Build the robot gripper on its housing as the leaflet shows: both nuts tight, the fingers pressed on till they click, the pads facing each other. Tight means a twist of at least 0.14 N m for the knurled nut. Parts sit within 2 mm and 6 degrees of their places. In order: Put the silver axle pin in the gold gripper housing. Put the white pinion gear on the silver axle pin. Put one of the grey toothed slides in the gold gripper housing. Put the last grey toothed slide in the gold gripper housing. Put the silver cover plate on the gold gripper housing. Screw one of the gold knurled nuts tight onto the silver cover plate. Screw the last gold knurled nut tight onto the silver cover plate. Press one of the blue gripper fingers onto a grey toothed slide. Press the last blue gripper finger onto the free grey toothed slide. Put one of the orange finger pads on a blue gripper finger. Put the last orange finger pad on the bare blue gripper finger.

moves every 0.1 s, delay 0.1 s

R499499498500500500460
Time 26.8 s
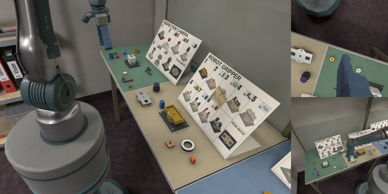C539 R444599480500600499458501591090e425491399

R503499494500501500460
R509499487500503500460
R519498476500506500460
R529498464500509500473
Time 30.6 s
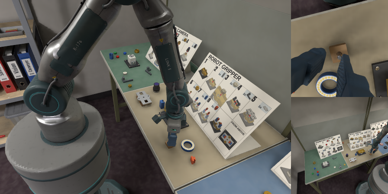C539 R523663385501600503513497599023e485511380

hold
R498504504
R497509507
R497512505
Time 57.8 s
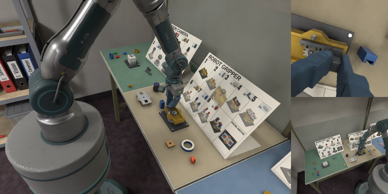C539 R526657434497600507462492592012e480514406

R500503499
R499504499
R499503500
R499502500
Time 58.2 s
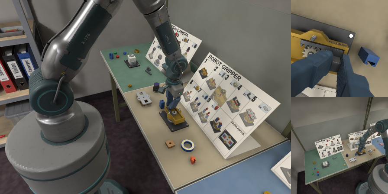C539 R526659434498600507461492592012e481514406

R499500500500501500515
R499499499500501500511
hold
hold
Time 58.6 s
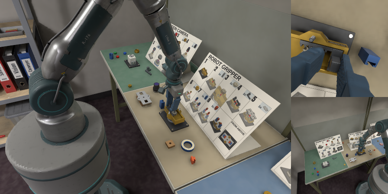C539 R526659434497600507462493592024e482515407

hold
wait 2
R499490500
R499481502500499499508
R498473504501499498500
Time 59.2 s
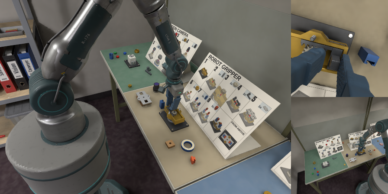C539 R526657434498600507462493592024e481514406

R497471508502498496500
R495474520504494491500
R492481534505488485500
R489487550507481478500
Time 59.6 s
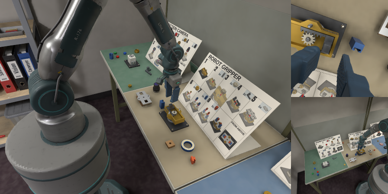C539 R525647440507599511455493589032e472507405

R487491560509476473500
R485493565510472472500
R484494567508470473500
R483496568504468476500
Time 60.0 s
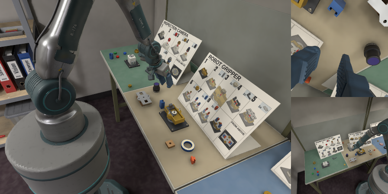C539 R520644464535589530426506567032e462504412

R481497568500467480500
R481498566496467485500
R480498564491468489500
R480499563485468495500
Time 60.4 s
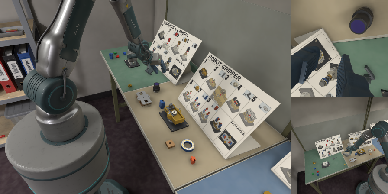C539 R513643493539580545408530527032e459509424

R479501562481469501500
R478504561477470506500
R476507561474471509500
R478513553475474510500
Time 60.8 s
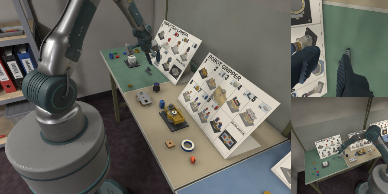C539 R505645519518593533407527475032e458517437

R483519543478479510500
R487526530482485509500
R491532520485490508500
R494530510490494505500
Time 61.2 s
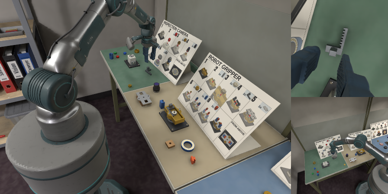C539 R499654536499600504416501446032e461541456

R497523504494497503500
R499511499
R499504498
hold
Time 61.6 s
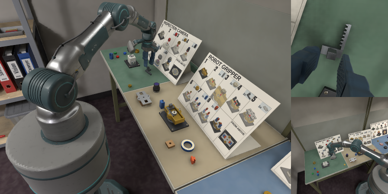C539 R498663538494600495418493443032e463558463

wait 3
R500498498
hold
hold
R500498498
hold
hold
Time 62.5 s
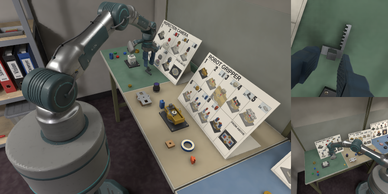C539 R498663538495600496418493443032e463558463

R501504498
R502509497
R502512498
R501510499
R501508500
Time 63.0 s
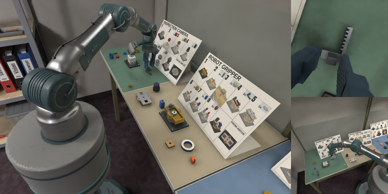C539 R499666538494600496418493443032e464560463

R501505500
hold
hold
R500498498500500500478
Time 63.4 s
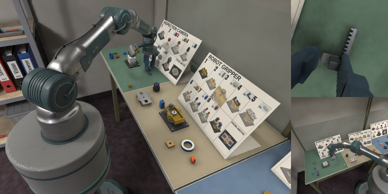C539 R499669538495600496418493443032e464563464

hold
hold
hold
hold
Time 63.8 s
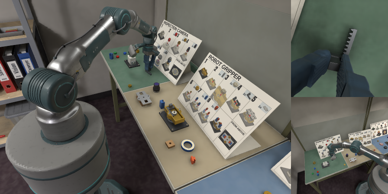C539 R499669538494600496418493443016e464563464

hold
R499498499
R499495499
R499492499
R499490498
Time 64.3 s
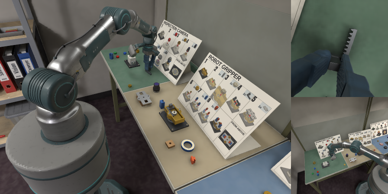C539 R499669538494600496418493443015e464563464

R499491498
hold
R500496499
hold
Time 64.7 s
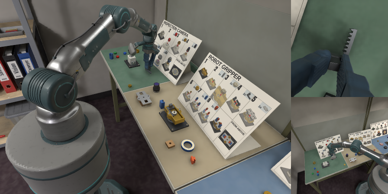C539 R499666538494600496418493443015e464561464

hold
R499489497501500500500
R500479496501501499500
R502465491502505499500
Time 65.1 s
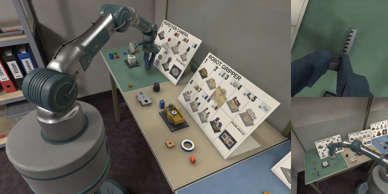C539 R499664538495600497418494443015e464560463

R504459484501510499500
R508459472500517499500
R511466461499523500500
R515475451498530500500
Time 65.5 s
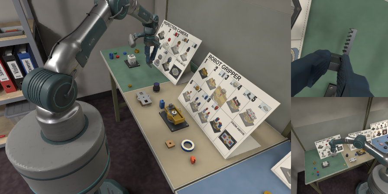C539 R502649530496600499409496459015e463545457

R516482445498536500500
R516491444498539500500
R515495447498540499500
R515498450498541499500
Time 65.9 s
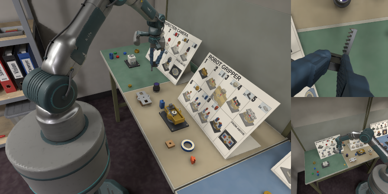C539 R508643508495600499401496511015e465529444

R514498452499541499500
R514498453500542499500
R514498455500542498500
R514498456500541498500
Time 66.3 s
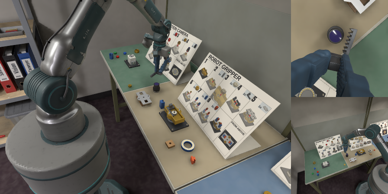C539 R514643488497600500425497566015e468520433

R513498456500541498500
R513498456501541498500
R513498456502541498500
R514498455502541498500
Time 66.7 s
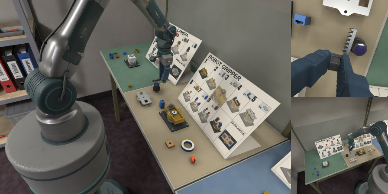C539 R520643470500600503476497597015e469514423

R514498454502541498500
R514498453502541498500
R514498452503541498500
R516499449503541498500
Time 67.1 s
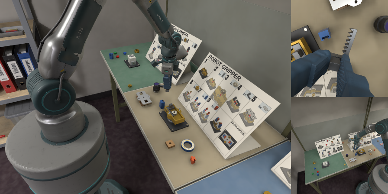C539 R527643449506600506542493590015e470508410

R517500446503541499500
R518504442502539499500
R517508441501535500500
R514514450500526501500
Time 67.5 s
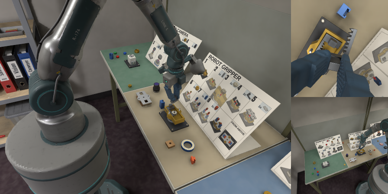C539 R533645428510599506581489558015e472506401

R510519463499517502500
R505521479498509503500
R502518491498504502500
R500510497499501501500
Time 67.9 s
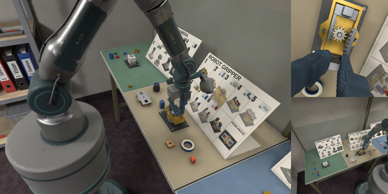C539 R537654415507600503592493538015e481511396

hold
hold
hold
hold
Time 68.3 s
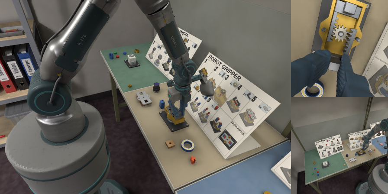C539 R537655415506600502592493538015e482511396

hold
R498499501
R498499502
hold
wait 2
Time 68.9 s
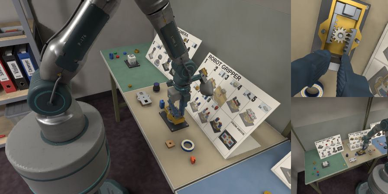C539 R537655415506600502592493538015e482512397

R499500500
R499502501
R499503501
R499502500
R499501499
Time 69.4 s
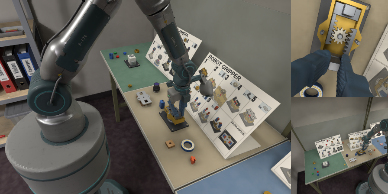C539 R537656415506600502592493538015e483512397

R499501499
hold
hold
hold
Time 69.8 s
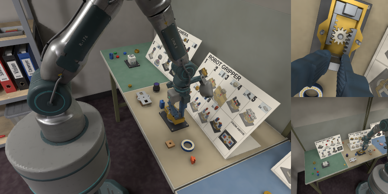C539 R537657415506600502592493538015e483513397

R499501500
R499504500
R499505500
R499503500
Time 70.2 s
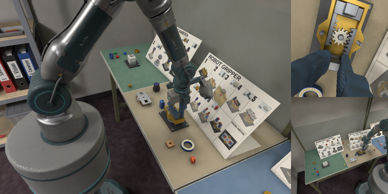C539 R537659415506600502592493538015e484513397

hold
R499499500499500499514
R499499500499500499511
R499499500500500500500
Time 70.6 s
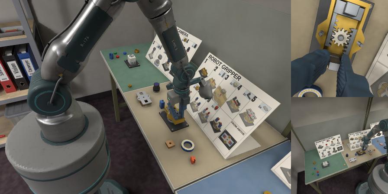C539 R537659415507600502592493538029e484514398

hold
hold
hold
R499490500
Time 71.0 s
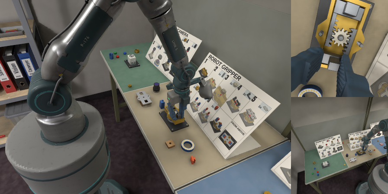C539 R537659415507600502592493538026e484514398

R500480501500500500540
R497473503500499499540
R492473506500495499540
R481478515500485499540
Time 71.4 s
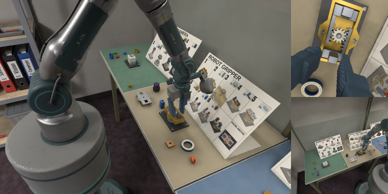C539 R536651416507600502592492539038e480510397

R471484523499473499537
R465491527498461499500
R464494527497453500500
R467497525497449500500
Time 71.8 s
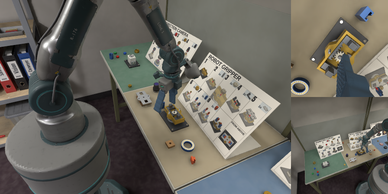C539 R524646426508600503566492575087e471504399

R470498524498448500500
R472499521498449499500
R473499520498449499500
R474499520498449499500
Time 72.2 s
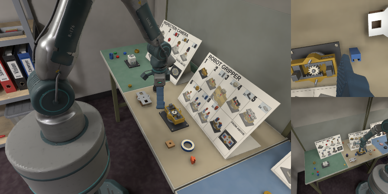C539 R511645436506600504487497599087e463502405

R474499520498449499500
R474501519499449499500
R474502519499449499500
R474504519498449499500
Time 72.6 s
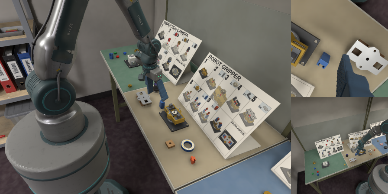C539 R502646444505600505429500570087e459501408

R473507520498449499500
R472513520498450500500
R472519520498452501500
R475527517497458503500
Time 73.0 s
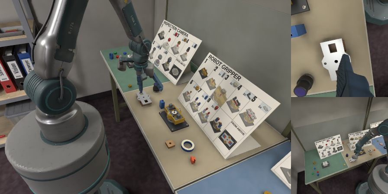C539 R491650452502600504400502504087e457503414

R480533513496466504500
R488530507496479504500
R494522502497491503500
R498511498499498502500
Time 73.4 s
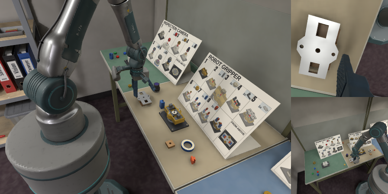C539 R484663458496600498408496462087e461511427

hold
hold
hold
hold
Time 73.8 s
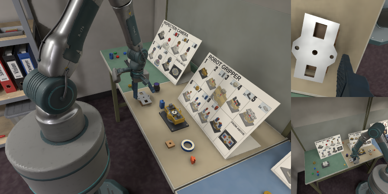C539 R484665457495600498408494462087e463514429

hold
hold
R501498498
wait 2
R499499499
hold
R500502499
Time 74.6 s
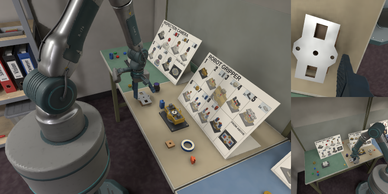C539 R484665457495600498408494462087e463514429

R501508498
R501511498
R501511499
R501509500
